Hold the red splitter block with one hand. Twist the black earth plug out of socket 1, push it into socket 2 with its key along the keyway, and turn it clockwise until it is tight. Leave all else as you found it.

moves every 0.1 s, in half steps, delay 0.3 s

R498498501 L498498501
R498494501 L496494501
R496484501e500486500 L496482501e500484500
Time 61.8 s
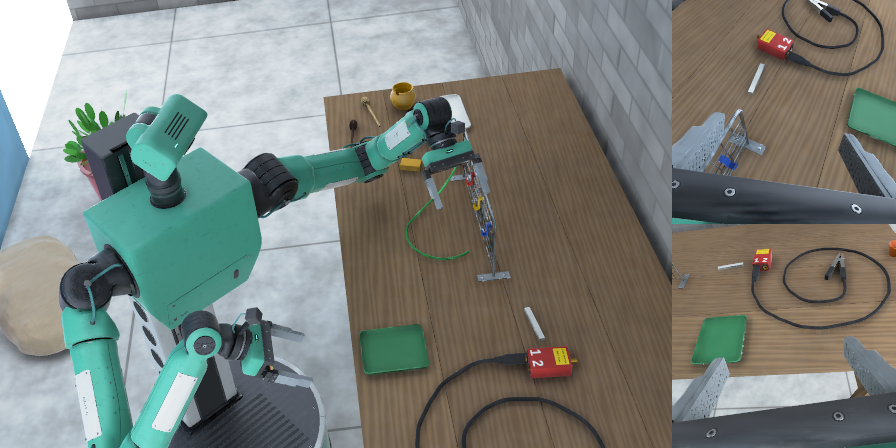C541 R451831529583555510515495401110e353871492 L542833639524565428405501469110e487865726

R496468499e498472501 L496466499e500468500
R496456499e500458500 L496454499e502456499
R496448501e506452498 L496446501e506450500
R498448501e506452498 L498448501e506452500
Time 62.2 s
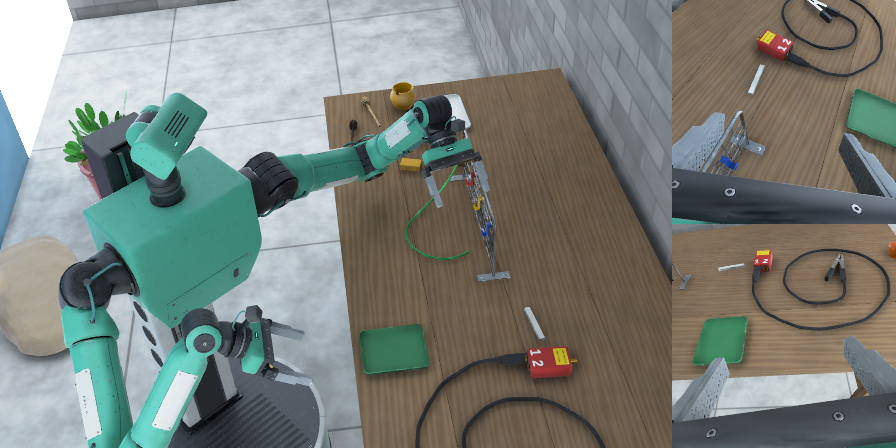C541 R451828528583555510515495401110e353868492 L542830639524565428405501469110e487861726

R498454501e502456499 L498454501e502456499
R498458501e498460501 L498458501e500458500
R496458501e500460500 L496456501e500456500
R496458501e500462500 L496458501e500458500
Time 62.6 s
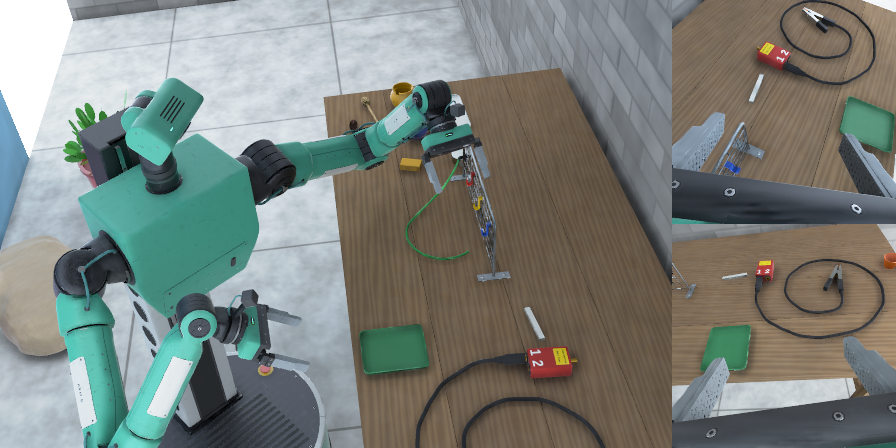C541 R451817529583555510515495401110e354858491 L542819639524565428405501469110e488851726

R496458501e500462500 L498458499e500458500
R498460499e498462501 L498458499e500458500
R498460499e498460501 L496456501e500458500
R496464501e497464503 L496464501e496464499
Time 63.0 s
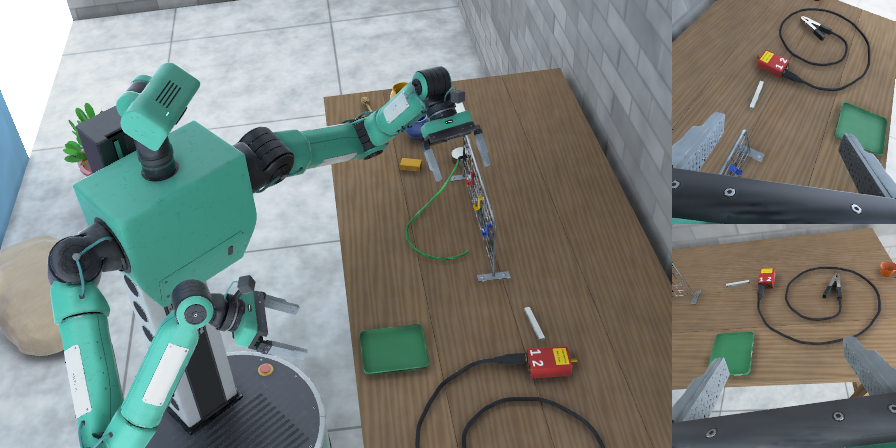C541 R451808529583555510515495401110e354849491 L542811639524565428405501469110e487842726

R496476501e495478504 L496478501e494474500
hold
hold
hold
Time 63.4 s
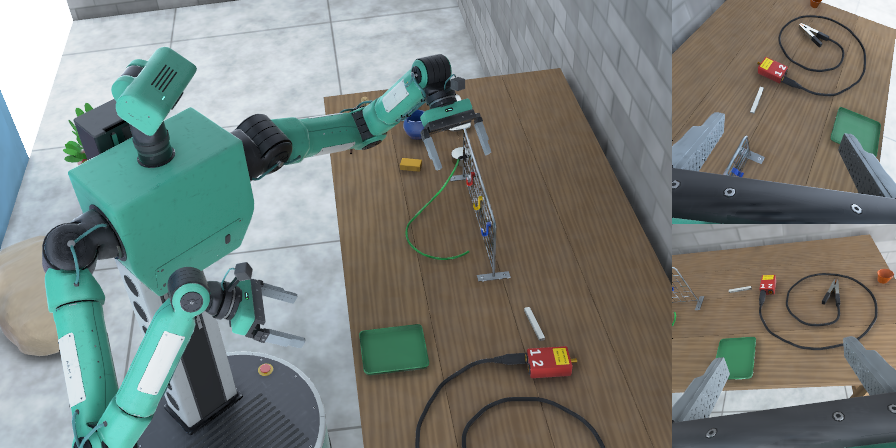C541 R451801529583555510515495401110e353841492 L542804639524565428405501469110e487835726

hold
hold
L492510492500496500486
L485530483501494502500
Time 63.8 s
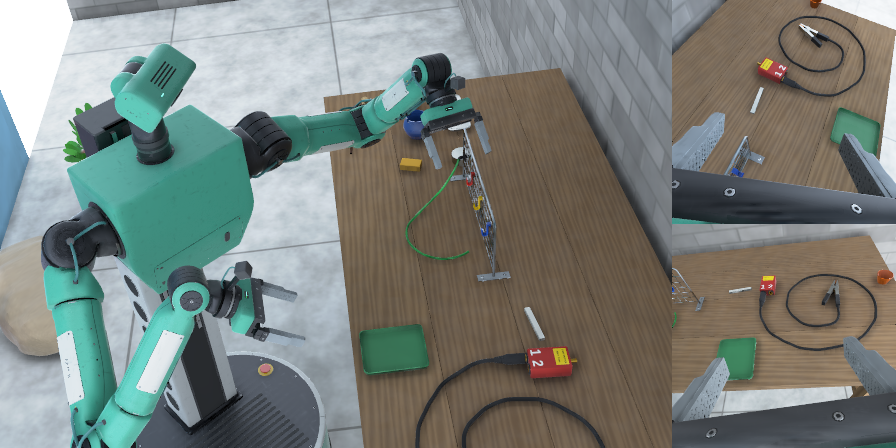C541 R451801528583555510515495401110e353841492 L542804639524565428405501469110e486835726

L479554470501488504500
L474574459502484506500
L472584452502480508500
L475590449504478507500
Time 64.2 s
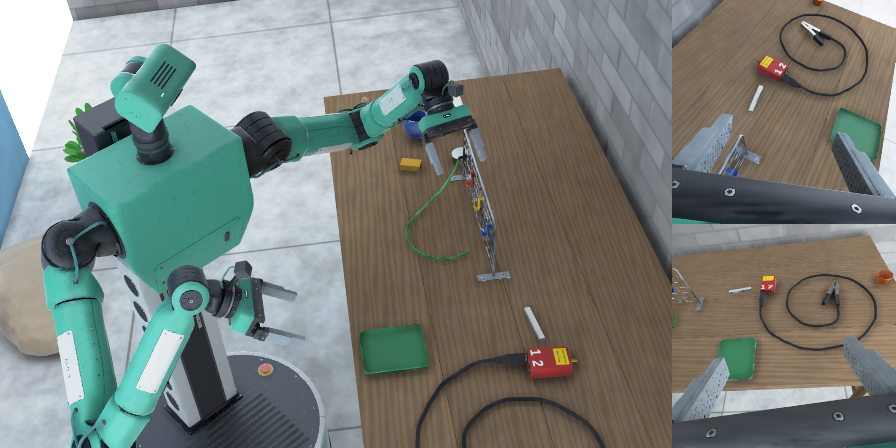C541 R451801528583555510515495401110e353841492 L540811635527566430407499464096e484838726

L483588445505478509500
L490588441505476511500
L497586437505474511500
L502582433508472512500
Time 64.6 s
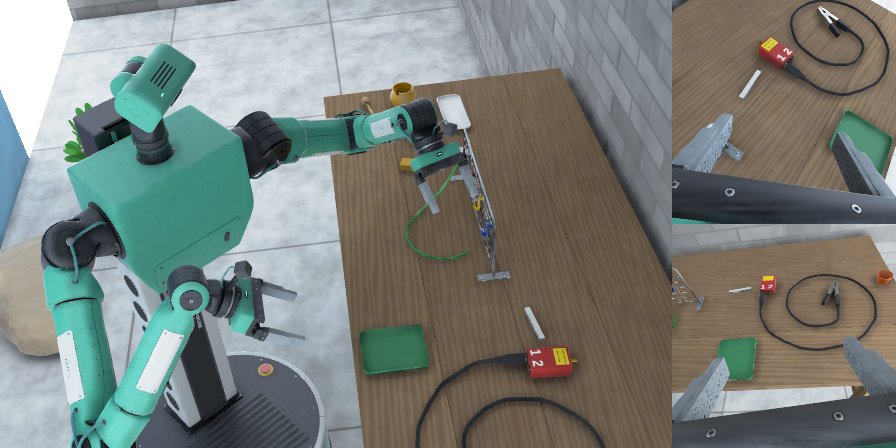C541 R451801528583555510515495401110e353841492 L535830624533570436414495450096e479842727

L512572432508472514500
L519564435508472514500
L525550439508474512500e582452444
L527536449507476511500e568468440
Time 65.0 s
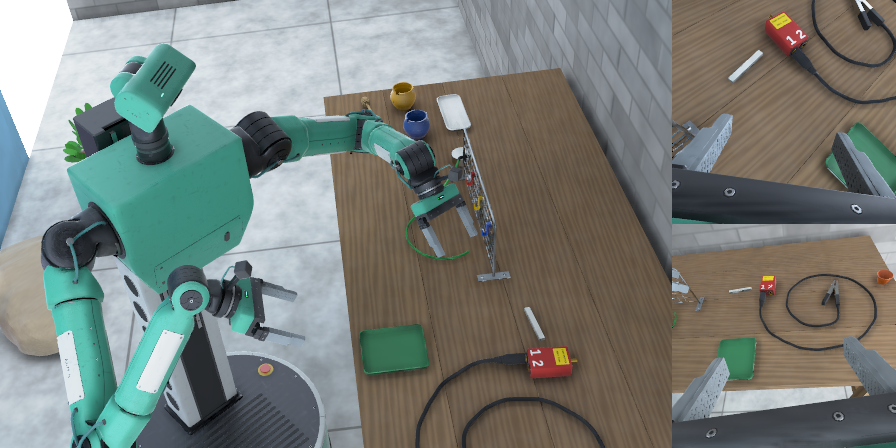C541 R451801528583555510515495401110e353841492 L536848609537577448427490433096e490836722

L533528454507476511500
L541528447508474514500
L549526437511470518500
L558518430511468518500
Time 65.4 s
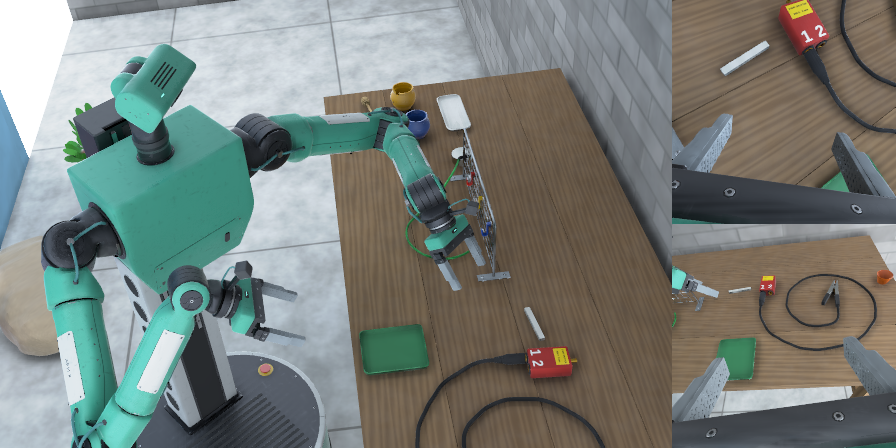C541 R451801528583555510515495401110e353841492 L542858597539583460442488420096e504832709

L561510429511470518500
L567502434511470518500
L572494437513470517500
L574488438513470517500
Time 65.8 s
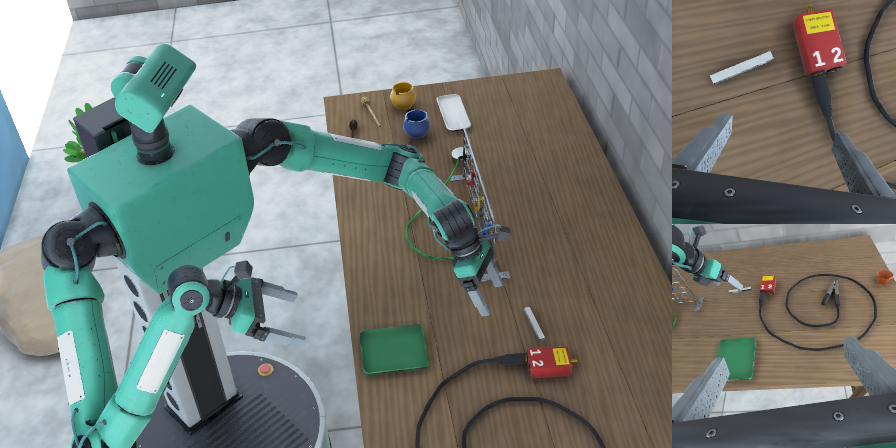C541 R452801528583555510515495401110e353841492 L555864582534591476463489408096e511843681

L579484439511470518500e531446371
L580490443511474516500e529428380
L575502450510476514500e519426387
L553528467507482509500
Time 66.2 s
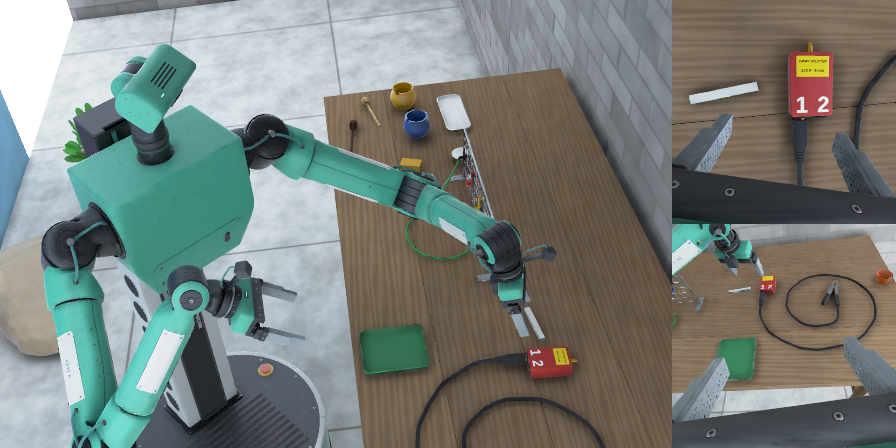C541 R451801528583555510515495401110e353841492 L572863568525597492485495401096e517837652

L532550487503492503500
L515552500500498500500
L505536503
L501518504
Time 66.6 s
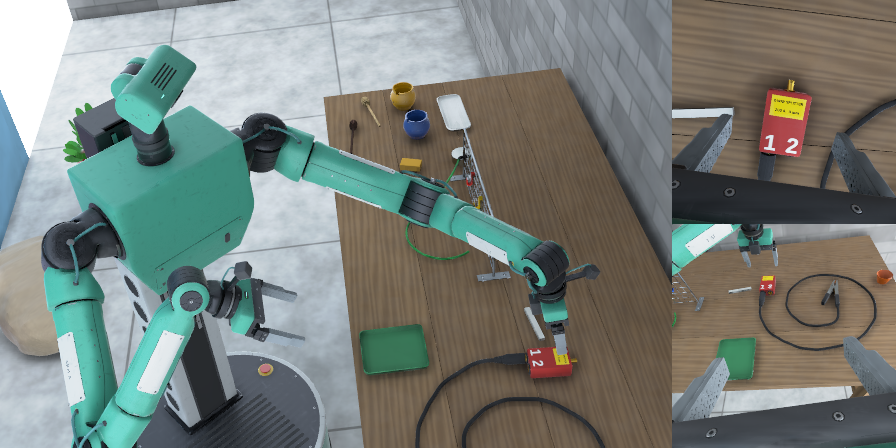C541 R451801528583555510515495401110e354841492 L584868560517598500498501400096e519828634

L499506502
hold
hold
hold
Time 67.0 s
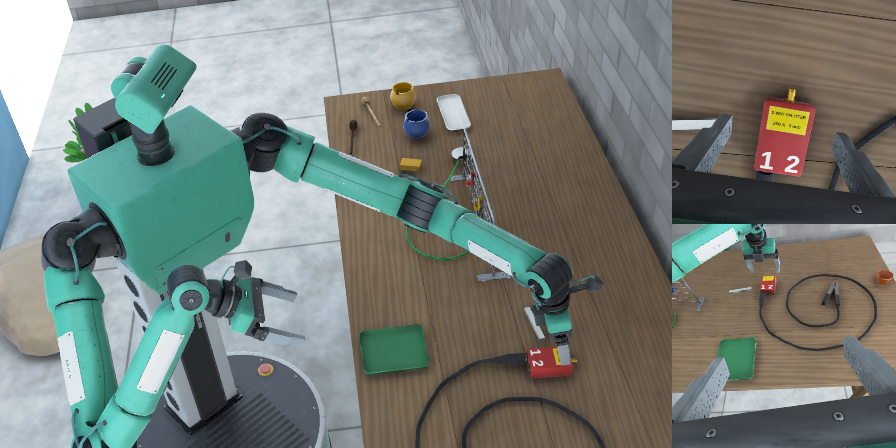C541 R451801528583555510515495401110e354841492 L585874560518598500498500400096e518829633

hold
L496494501
L494494502
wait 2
L499510498500500500488
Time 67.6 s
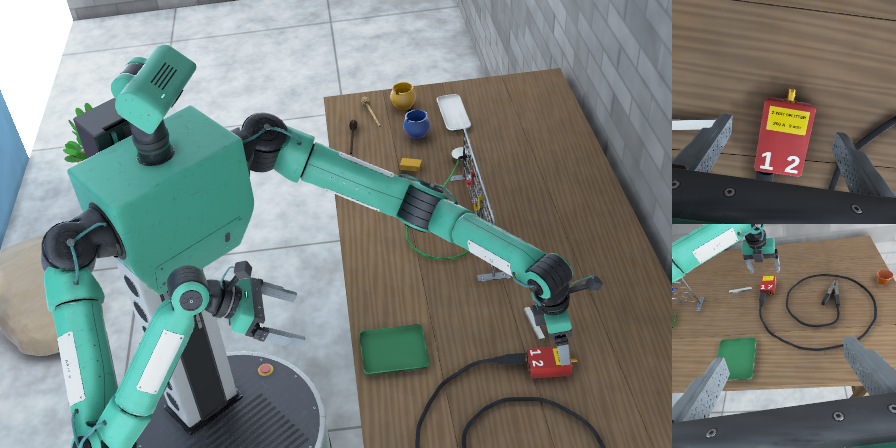C541 R451801528583555510515495401110e354841492 L585874560518598500498500400096e518829634

L501524496
L500536494
L501540496
L499542498
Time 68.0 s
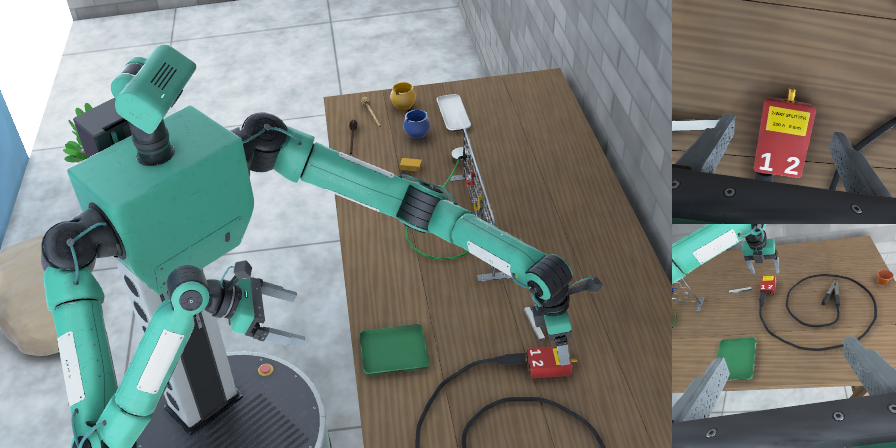C541 R451801528583555510515495401110e354841492 L585876559518598500498500400084e517830633

L500538500500500500492
L501530502
L501522502
L498510501
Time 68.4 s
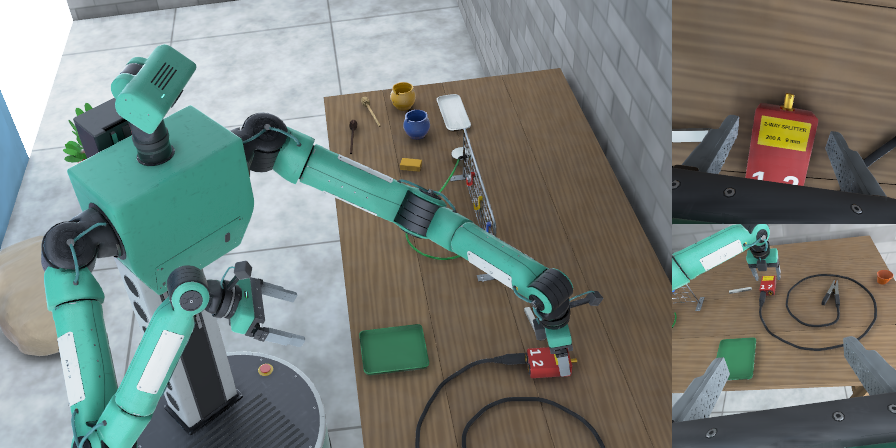C541 R451801528583555510515495401110e354841492 L586886559517598500498500400076e516832631

hold
hold
L498496501500500500460
L498498501500500500460
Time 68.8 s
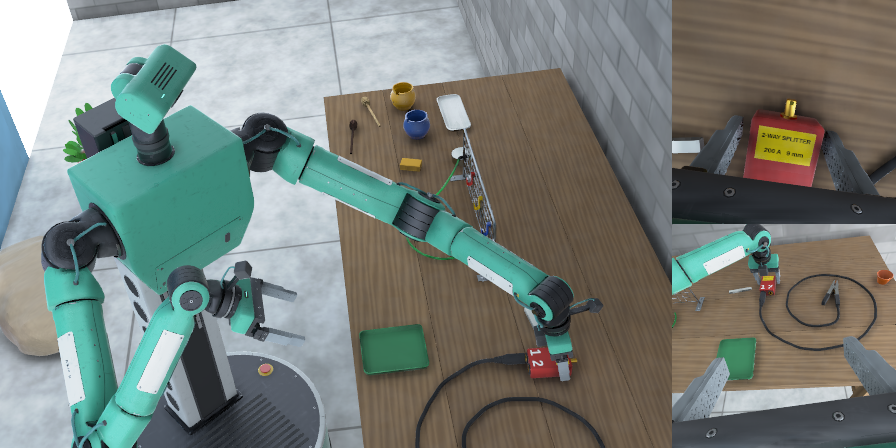C541 R451801528583555510515495401110e354841492 L586889559517598500498500400076e515833630

L496496501499500498460
hold
L499496502500500500500
L498498501
L496498501500500500460
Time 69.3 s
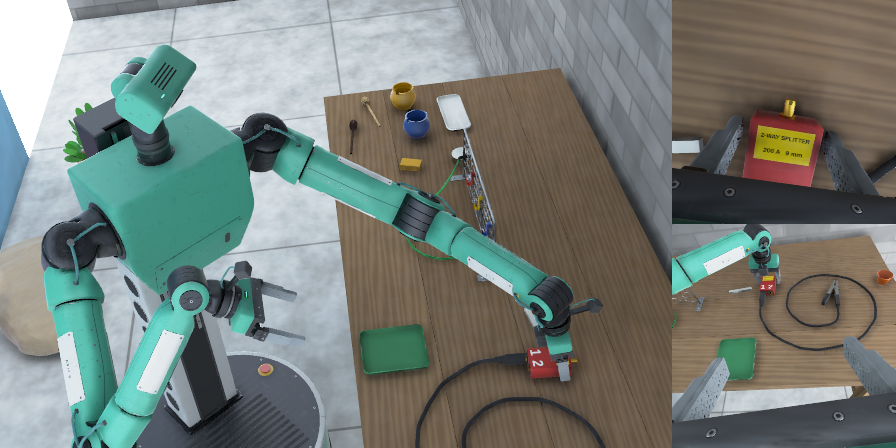C541 R451801528583555510515495401110e354841492 L586889559518598500498500400076e515833630

L496498501500500500490
L496498501500500500490
L498498501500500500490
hold
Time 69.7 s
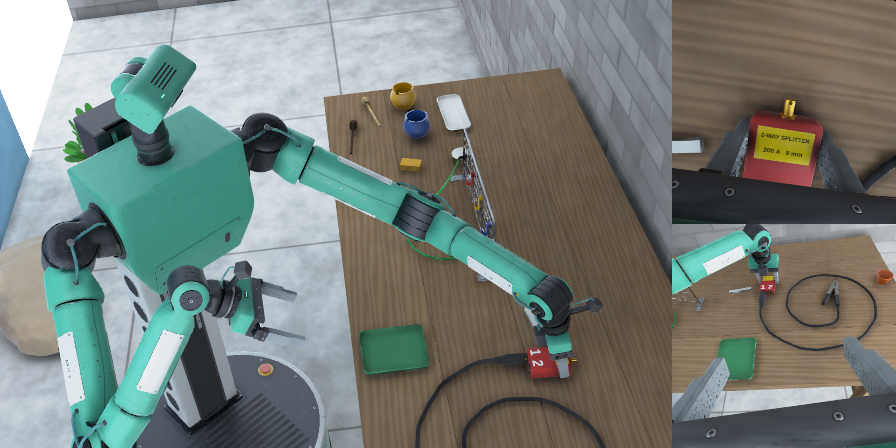C541 R451801528583555510515495401110e354841492 L586889559518598500498500400060e515833630

hold
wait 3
R507506504504500501460 L496482501
R519514507511498503460 L496464501
R532526510519496507460 L494442502498498501500
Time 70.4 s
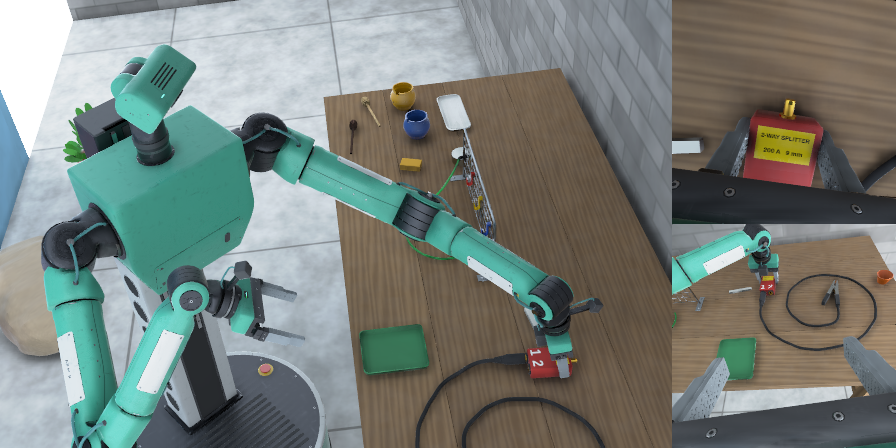C541 R451801528583555510515495401110e354841492 L586889559518598500498500400060e515833630

R541534514526494512477 L488424503496496501500
R550538515530494512500 L475420507492494500500
R554540516532494512500 L457424510487490499500e505510540
R554542516535494513500 L440434515482484501500
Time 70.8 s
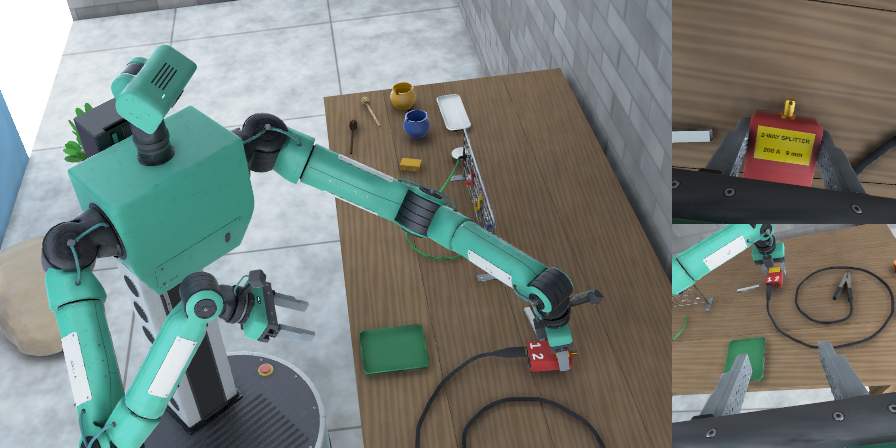C541 R459807530580557520518509402060e358844495 L585879559518598499499499400060e517830633

R554542516533494514500 L426442518478478502500
R556542516533494514500 L418448520475476501500
R554540516532496512500 L417452521473478501500
R554540516532496512500 L418456518473478501500
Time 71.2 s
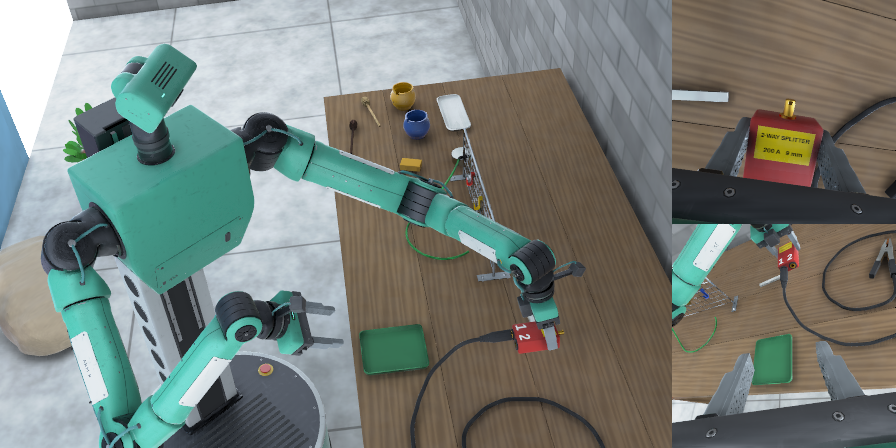C541 R471816533572558538520535408060e366849501 L574865562520597488511486402060e517835647

R554538514532494512500e546516537 L424458517475478501500
R554538514533494514500e548512539 L433462514480482501500
R554538514533494514500 L445468513484486502500
R554536514532496512500 L461476511488488501500
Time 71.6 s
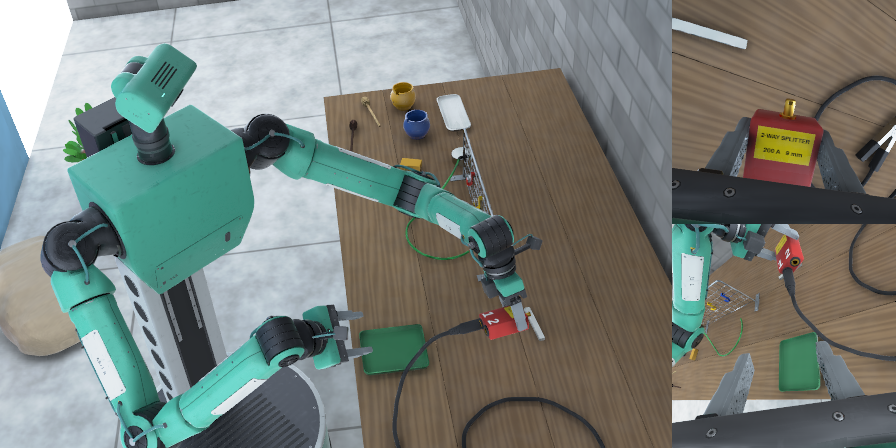C541 R483824536566554553519556419060e372852507 L559857566524594475524470408060e515840658

R556538514532496512500 L472484506490492503500
R556538514533494514500
R556536516532494512500 L494494500
R559538525530496512500
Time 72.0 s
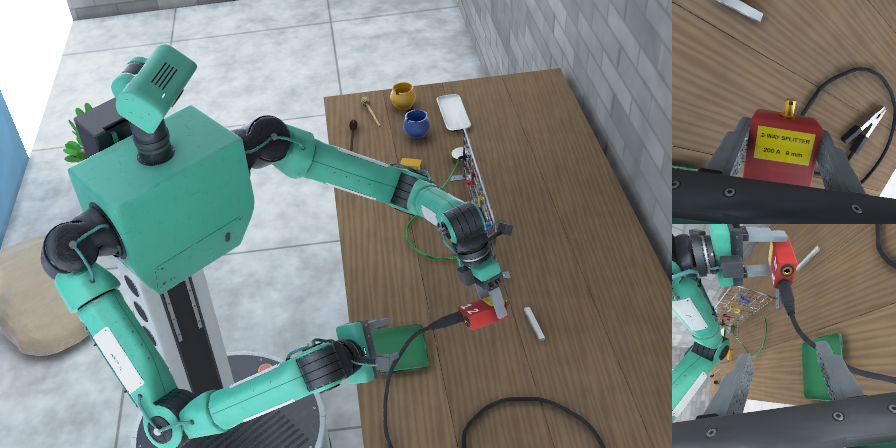C541 R497834540557543570515578439060e384853517 L548852569526591467534460415060e513845666

R560538537526496512500 L496494501
R551530548516498506500
R537522550507500502500
R521514540e523496531
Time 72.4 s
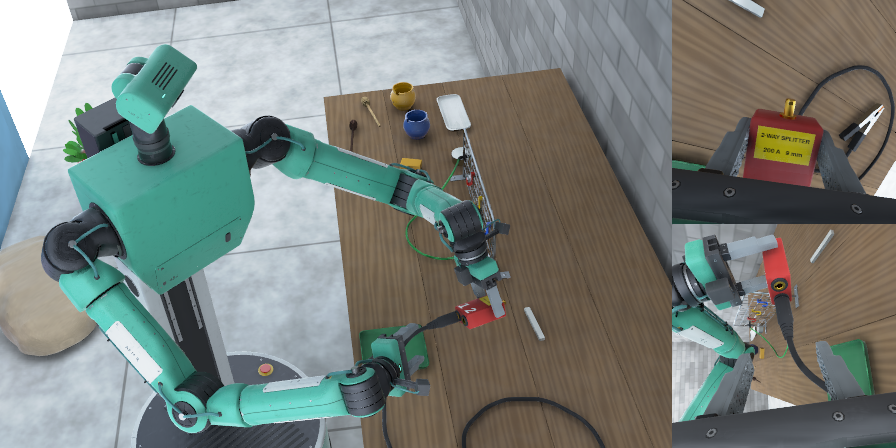C541 R510842545550531581510591460060e396850525 L548851569526591467534460415060e512845666

R511506526
R504502513
hold
hold
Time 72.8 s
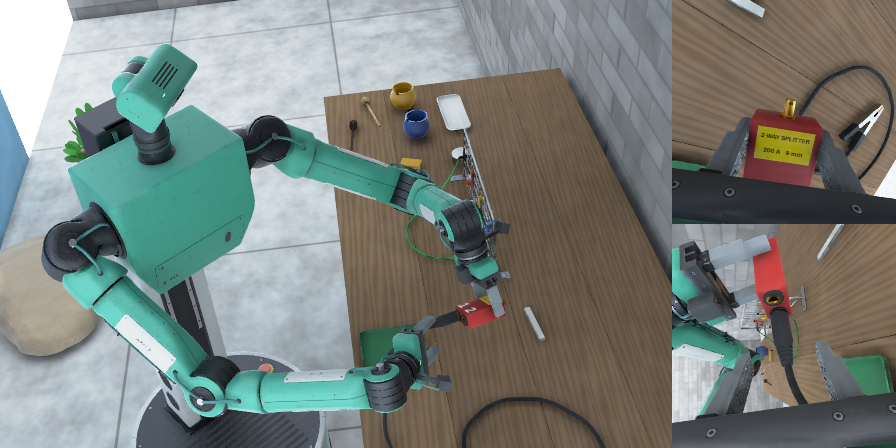C541 R517846553549529582509592463060e401849531 L548851569526591467534460415060e512844666

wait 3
R494496500 L496494499
hold
hold
R496496501502500499500
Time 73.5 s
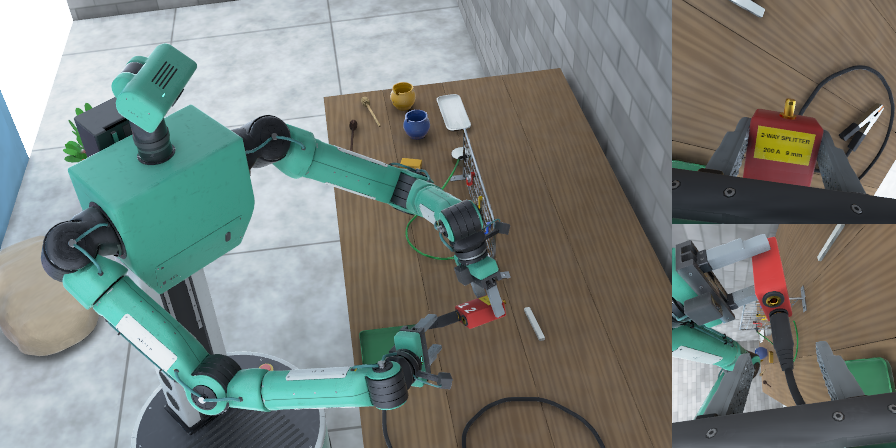C541 R517847554549529582509592462060e401849531 L548851569526591467534460415060e512844666

hold
R499498502500500500488
R508500512499498498500
R517502524501498496500
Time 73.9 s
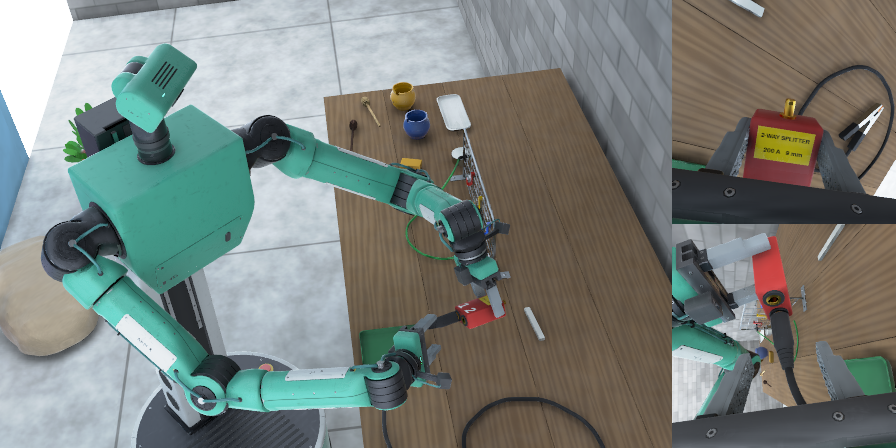C541 R517846554549528582509593463060e401850532 L548851569526591467534460415060e512844666

R521506532501498496500
R523508537501498496500
R521508538
R518506536500500500492e517484510
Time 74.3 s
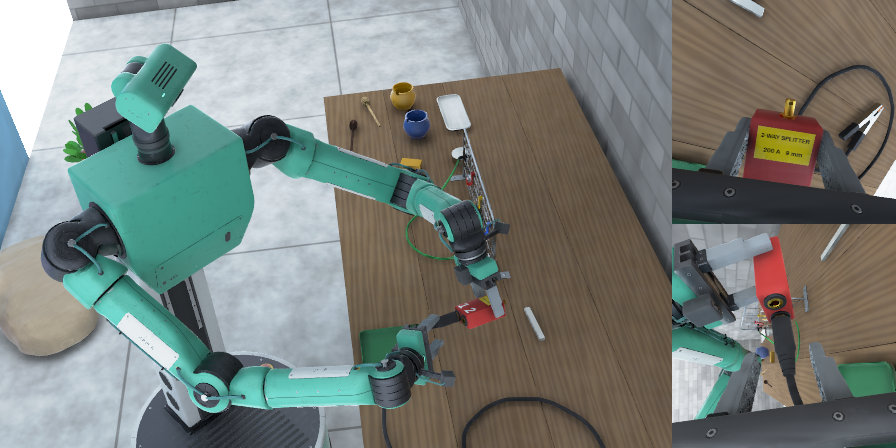C541 R520847557549527583511593464048e404848534 L548851569526591467534460415060e512844666

R515506531e514484505
R511504524
R504502515
hold
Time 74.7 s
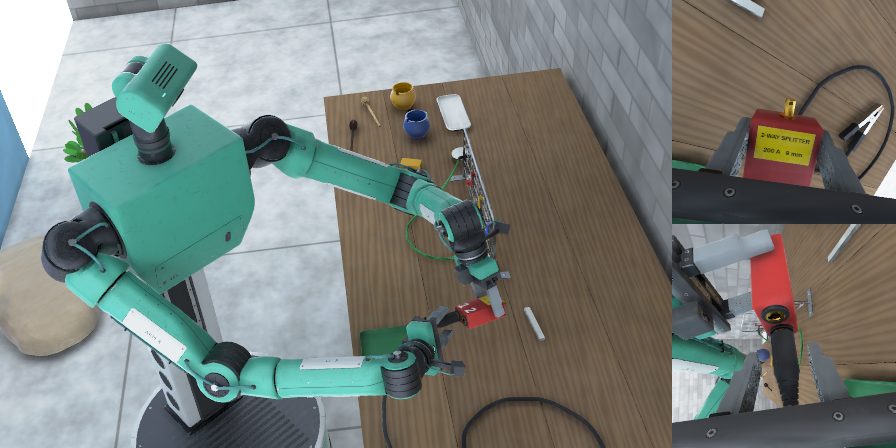C541 R525849565548526583512593464040e408846537 L548851569526591467534460415060e512845666

hold
R496496499499500498460
hold
hold
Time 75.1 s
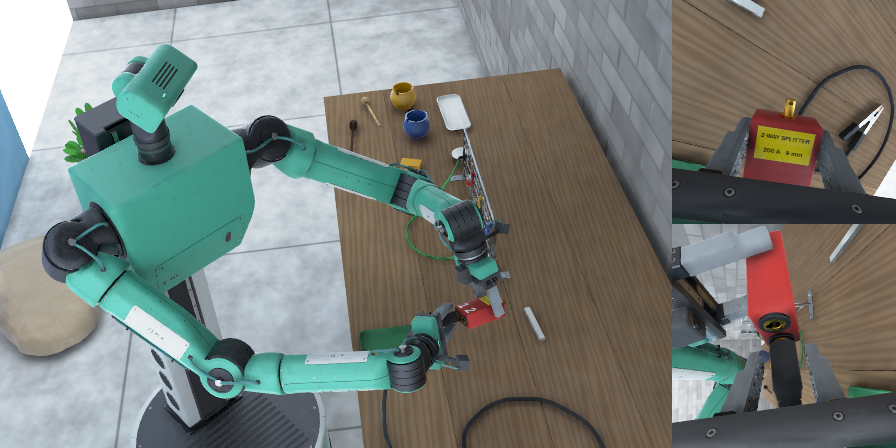C541 R527850568548526584512593464040e408845538 L548851569526591467534460415060e512845666

hold
hold
hold
R496498501493500496500 L496496499501498504500
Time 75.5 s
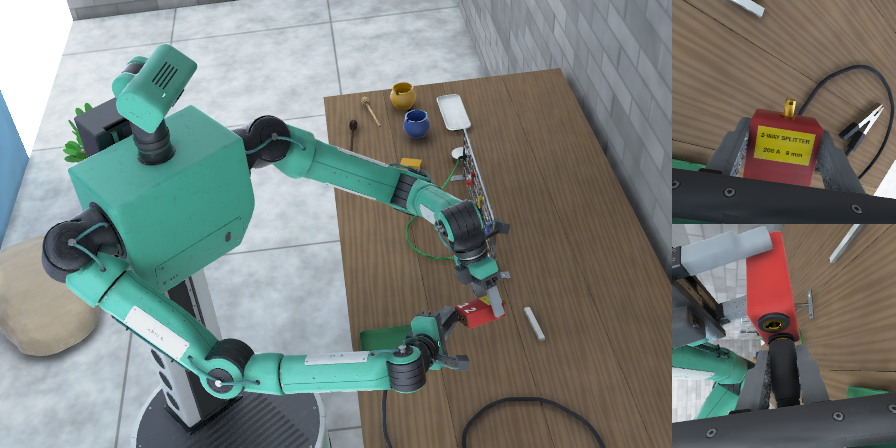C541 R527850568548526583512592464023e408845538 L548851569526591467534460415060e512845666

R496498499483500492500 L496498499505500505500
R496500499472500489500 L496498499510500506500
R496500499467500486500 L496498501514500506500e513482478
R498498499464498483500 L496498501514500506500e516476481
R498498499464498483500 L496498501514500506500e516474481
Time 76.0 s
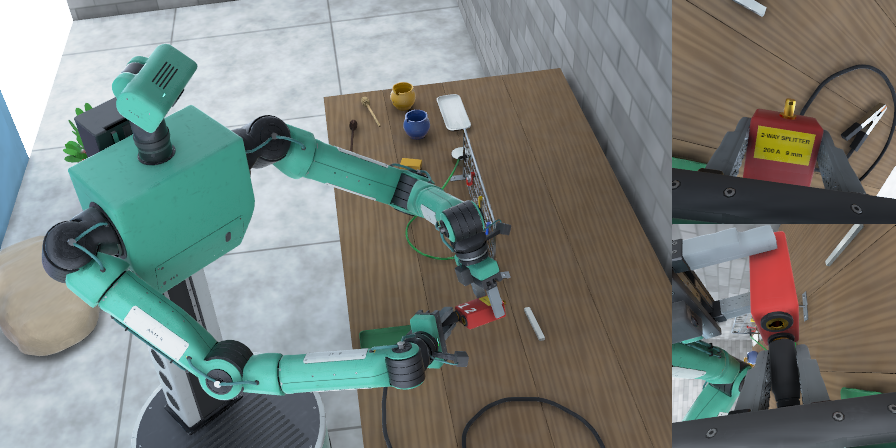C541 R527851568550534580516587454024e407845536 L548852568524592470535463414060e513844664

R497498497463498485500 L496498501514500506500
R497498497465498485500 L496498501514500506500e513476480
R497498497465498485500 L496498501514500506500
R497496497465498485500 L497496503514500506500e513476480
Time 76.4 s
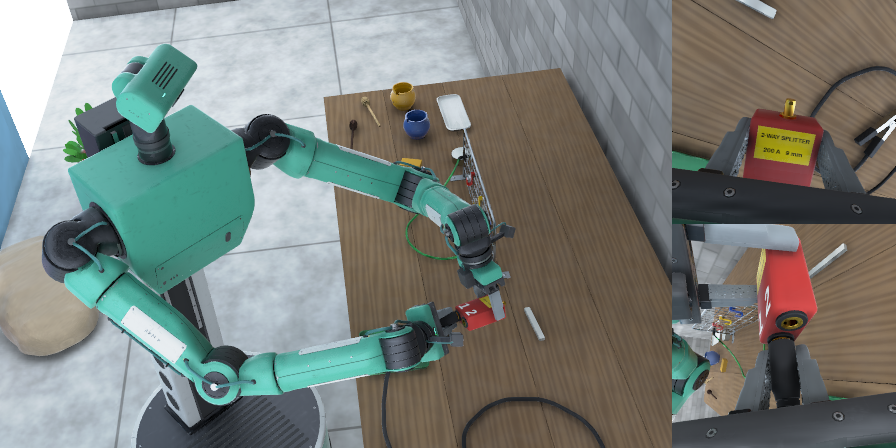C541 R527851567553548570524570433023e406844533 L548852568520596480536474410060e516839661

R497498497465498485500 L494498502514500505500e514476482
R497496497467498484500 L496498501514500505500e512476482
R497496497467500484500 L496498501514500505500
R497496497465500485500 L496498501512500505500e509478479
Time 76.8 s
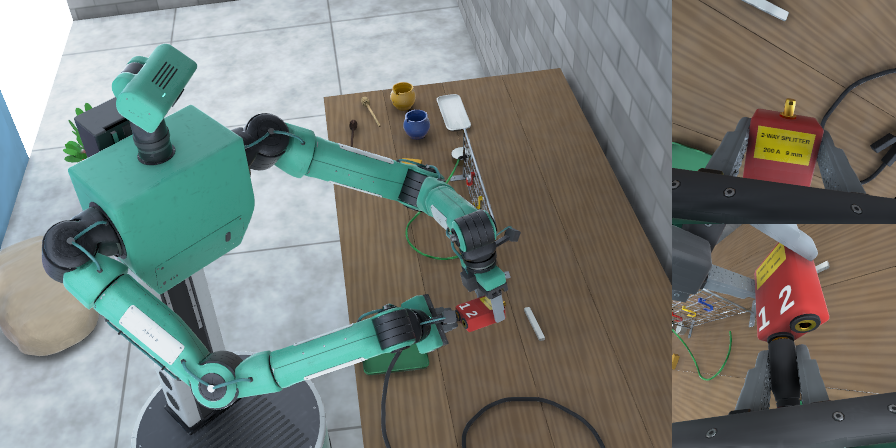C541 R527852567558559556532547417023e405843529 L548852569516598491536486408060e519834657

R497496497465498485500 L496500501512500505500
R499494496467498486500 L496498501514500505500e509478479
R499496496467500486500 L496498501514500506500
R497496497467500484500 L497498503514500505500e507480479
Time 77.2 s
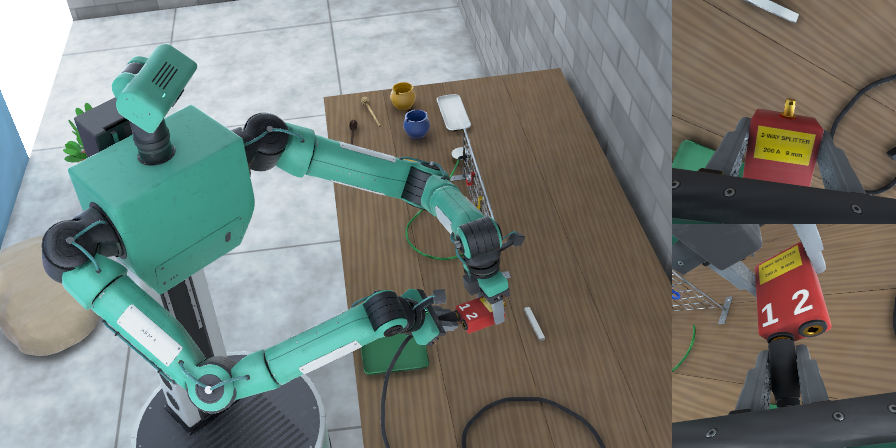C541 R527852566565565540536520409023e403841526 L548853569512599501536497407060e521829654

R497496497465498485500 L494498502512500505500
R497494497465498487500 L494498502512500505500e505480480
R497494497465500487500 L496500501514502506500e507472479
R499494496467500484500 L496498501514502505500e509468479
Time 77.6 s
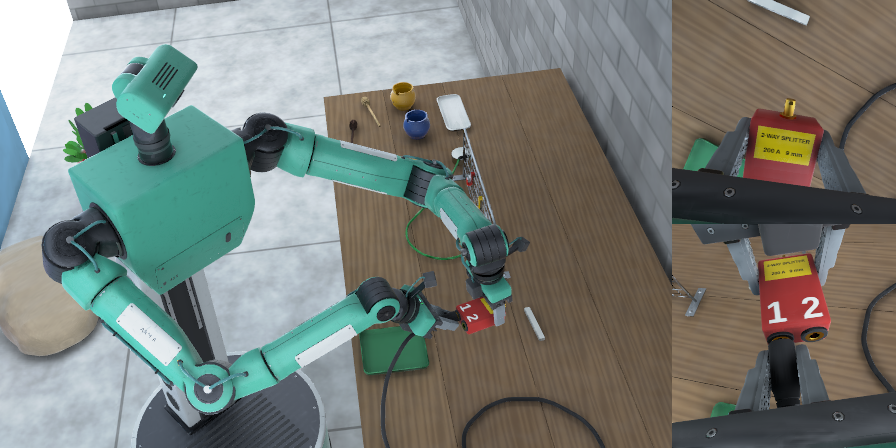C541 R527852565572566523537493407023e403840523 L548853569508599511536508407060e522825650

R499494496467498484500 L496498501514500505500e507470481
R497494497465498485500 L494498502512500505500e507468481
R497494497465500487500 L494498502512502505500e507466479
R498492499467500486500 L497498503512500505500e506466478
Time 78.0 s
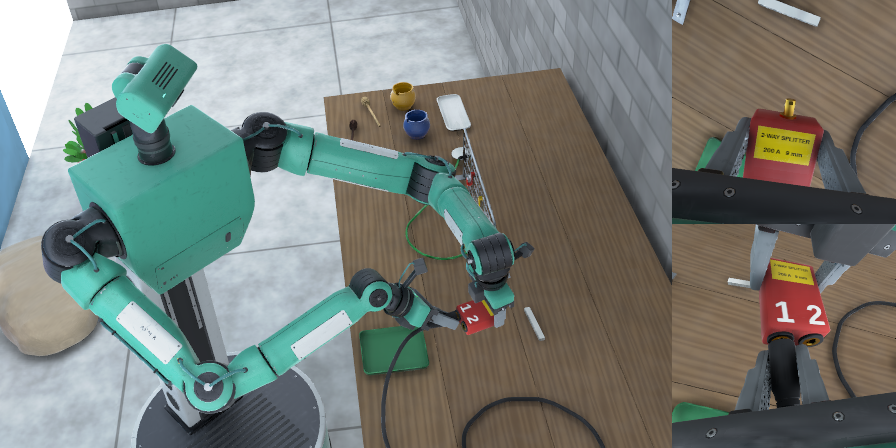C541 R528852565578562507535465413023e402839522 L548854569504597522534519408060e524819646

R497494497472498489500 L497498503512500505500e503472481
R495494497479498491500 L497496503507500504500
R493494496481500491500e503482487
R491492498478500489500e516420460 Le500494494
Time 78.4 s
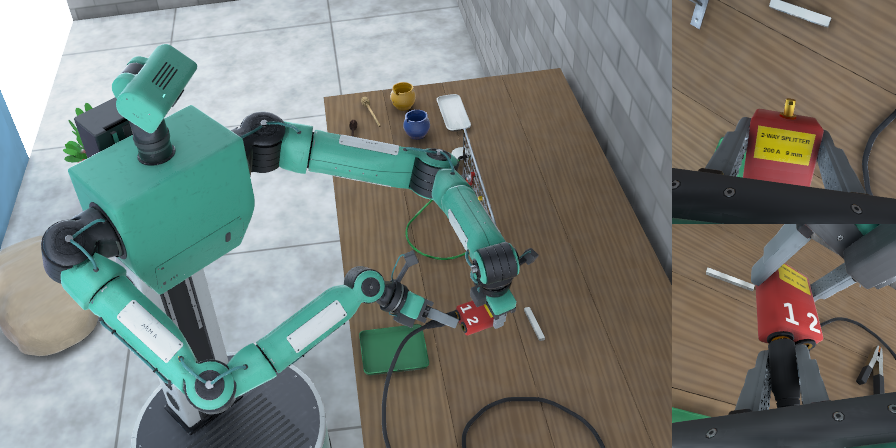C541 R528852564583555494532442425023e403838521 L547854569500595531533529410060e525812643

R492492500476500488500e534352451
R493492496478500489500e540322466 L500496500499500498500
R492496494493500496500e528380488
R490494494507500502500e504450491 L501498502
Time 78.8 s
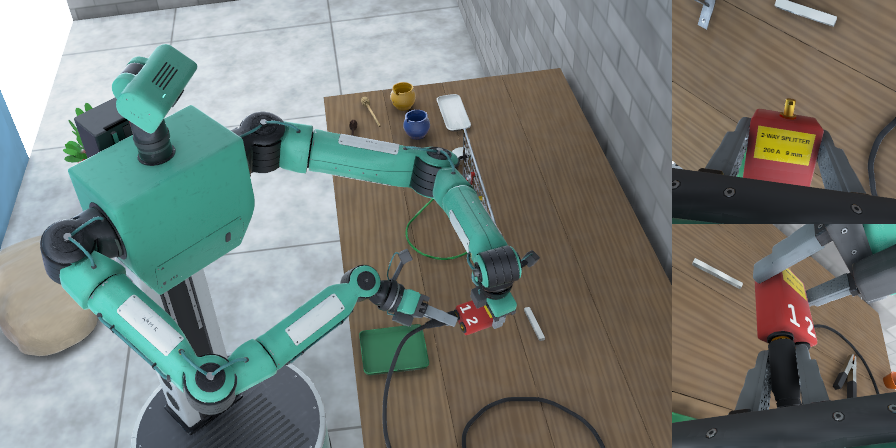C541 R527851564587547485528429436023e406821515 L547854570499595533532531411060e525810642

R488496495511502503500
R486496494
hold
R488496495502502499500
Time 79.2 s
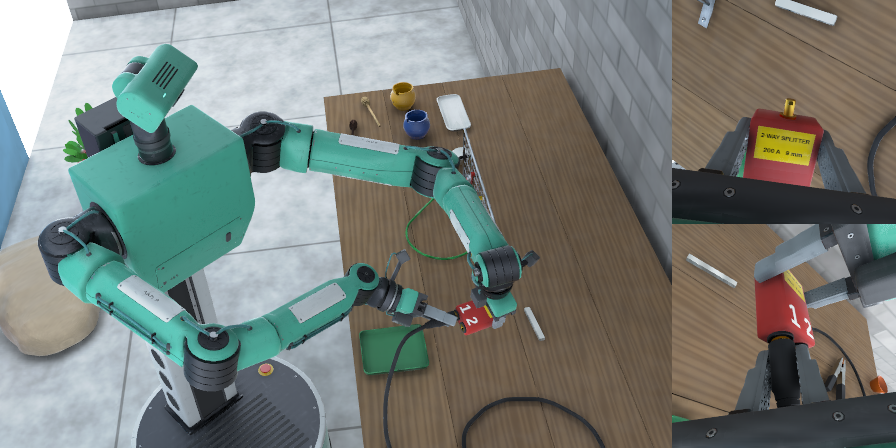C541 R527851564587547486528429436023e409805513 L547854569499594533533531411060e525811642

L505498505
hold
R490494494499502498500
R493494496493502496500
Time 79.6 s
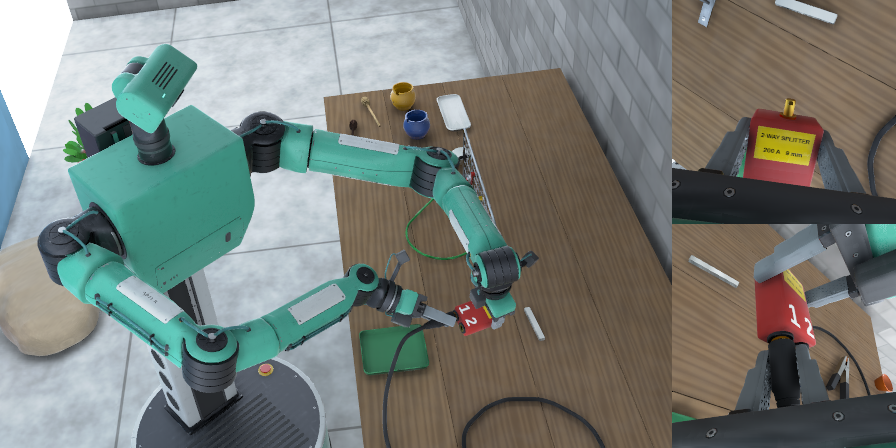C541 R527851563587547487528429435023e409806512 L546854569499594533533531411060e525811642

R496494499483502492500e513472511
R496494501479502491500e533408528
R494492502479500491500e546354556
R494490500479500491500e548348582 L501498504
R493490498483500492500e539380589
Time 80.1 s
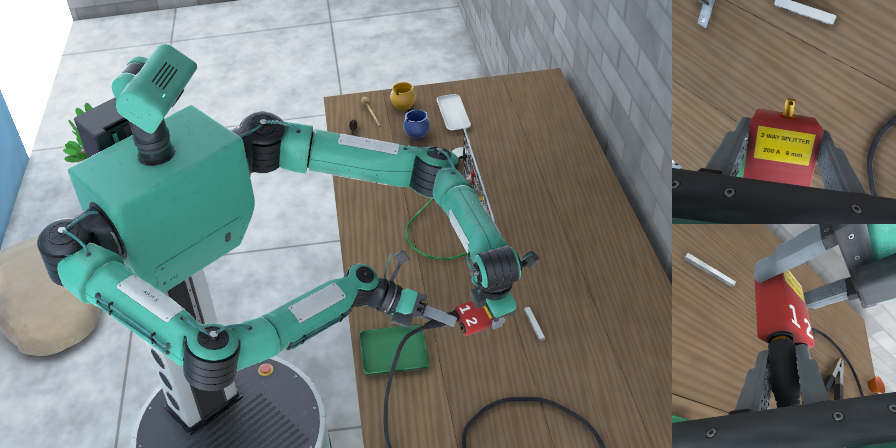C541 R527851563589543483526423441023e413797515 L547854569499594533533531411060e525811642

R493494496495502497500e518440551
R495492495507502502500e502488506
R492494492509502502500e493512481
R490494494e492518479
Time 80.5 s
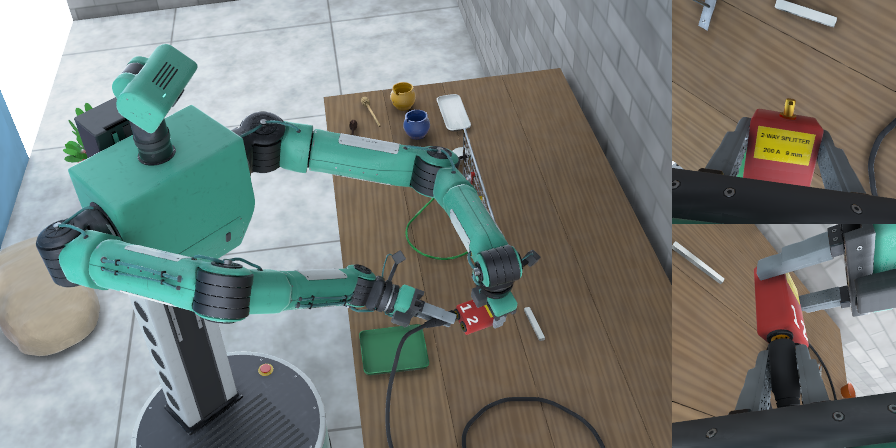C541 R527851564591536478522415452023e420772530 L547854570499595533532531411060e525811642

hold
hold
R496494499
hold
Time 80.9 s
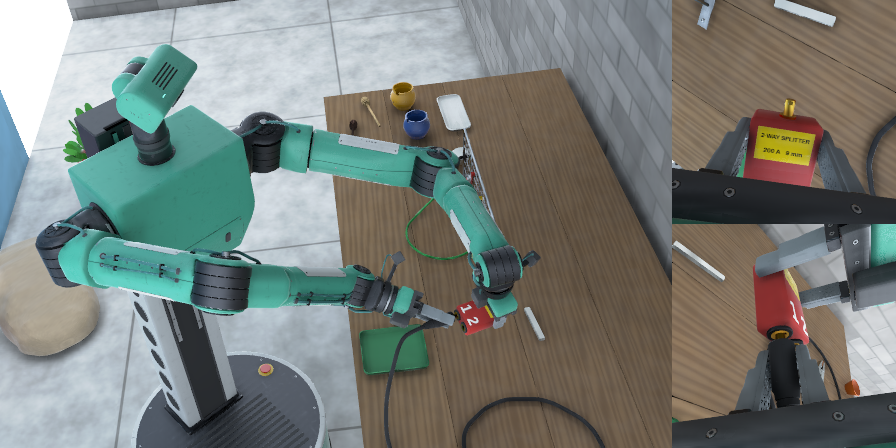C541 R526851563590539479523418448023e419774527 L547854569499595533533531411060e525811642

R495496497502500499500
R489498497e494512487
R480500495502500499500e490516478
R480502489504500501500e490514478
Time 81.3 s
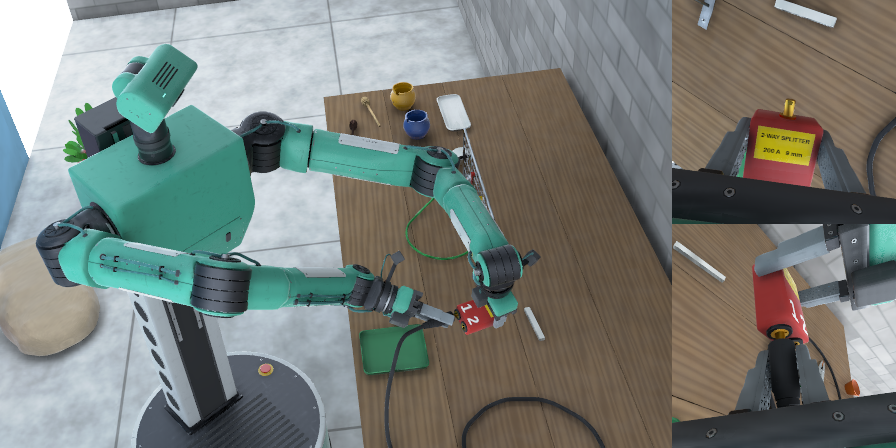C541 R526851563590539479523418448023e418774526 L547854570499595532533531411060e525811642

R487508483e492506486
R496510478e501492504
R504508476e514460537
R509506481e525440568
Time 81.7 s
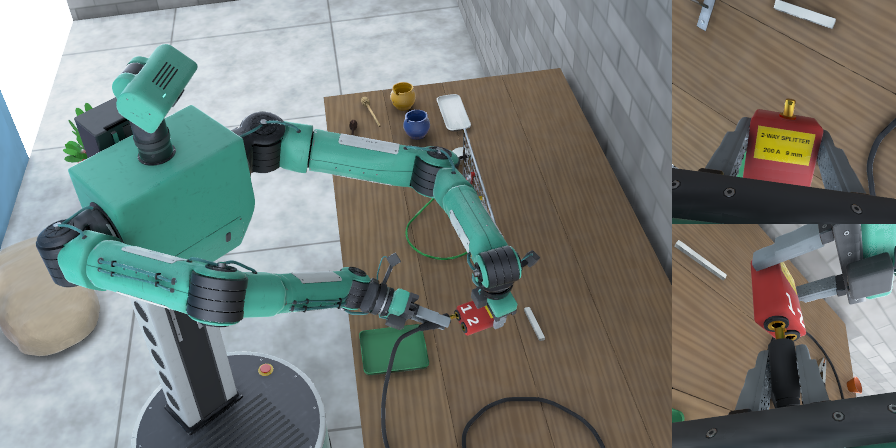C541 R523852561590540480524420446023e416776522 L547854570500595533533531411060e525811642

R508502485e525442576
R504498491e514472544
R503496495e505500509
hold
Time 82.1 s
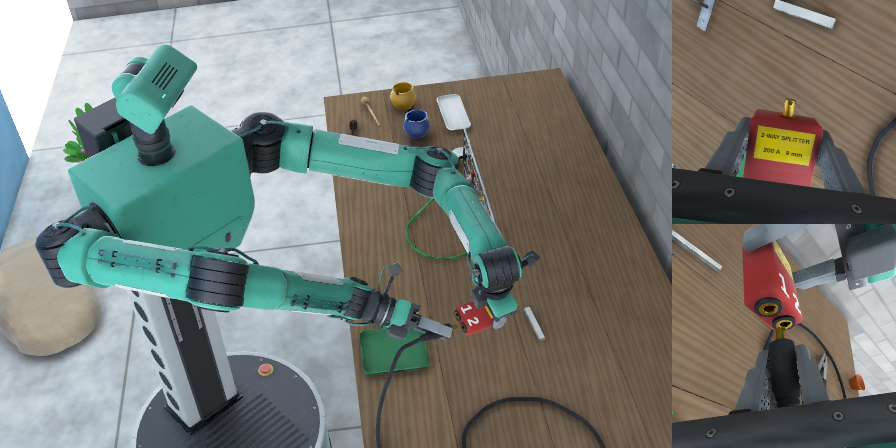C541 R525854556590540481524420446023e420765533 L548854570500595533533531411060e525811642

hold
hold
hold
hold
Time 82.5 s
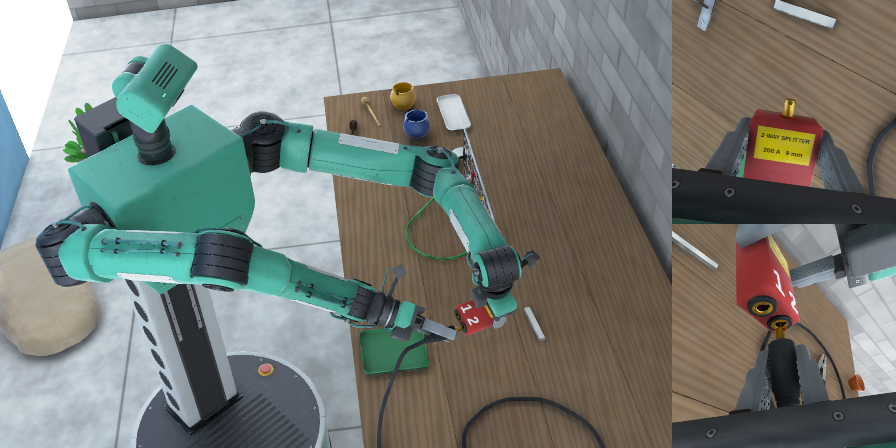C541 R526854555589540480524420445023e420765534 L547854569500595533533531411060e525811642

R496498499
R498498499
R500496500496500501500e501512496
R502496501e499516490
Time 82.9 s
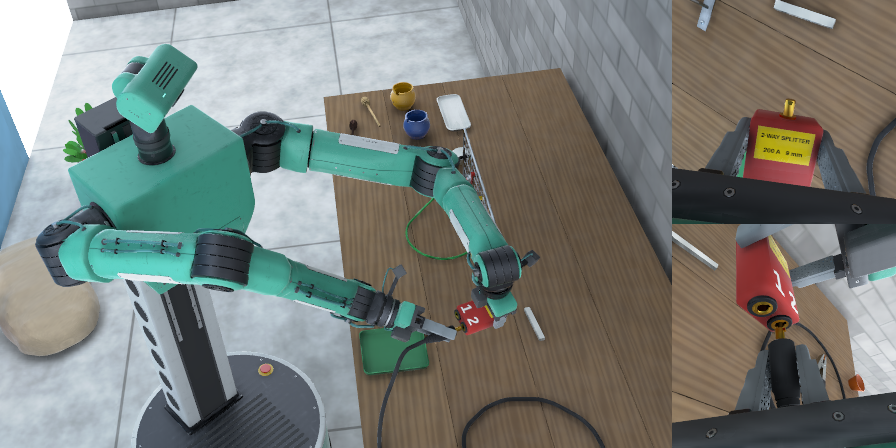C541 R526854555589540480524420445023e420765534 L547854570500595533533531411060e525811642

R502496501496500499500e502520491
R502496501e502520491
R505498505e502522493
R505498505e503518497
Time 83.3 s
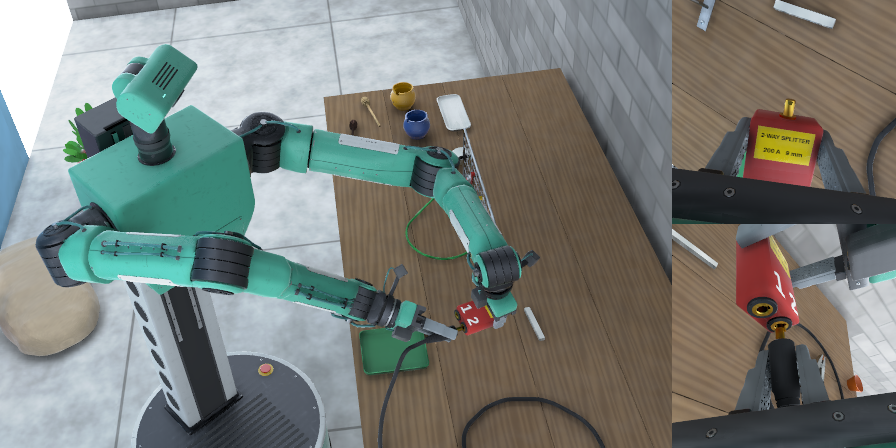C541 R527854555589540480524419447023e420767532 L548854570500595533533531411060e525811642

R503498503
hold
hold
hold
